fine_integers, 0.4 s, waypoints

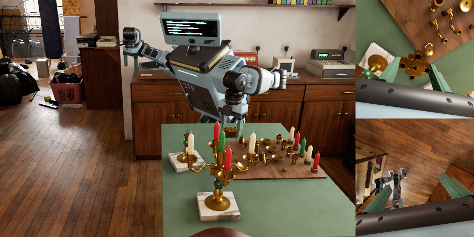R 320 -388 234, 0 0 -100, 0 -100 0, 110. L 446 596 170, -1 0 -100, -10 100 0, 64. Base. Camera 1362 1376 702, -58 -72 -38, -78 63 1
32015,-38774,23413,31409,-18,-2,11000,44613,59636,17018,1554,-31289,-19,6386,0,0,0

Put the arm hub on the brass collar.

32004,-38810,23369,31419,-16,-6,11000,55287,48159,22588,-4880,-31026,-2,5376,-12,-1,-1
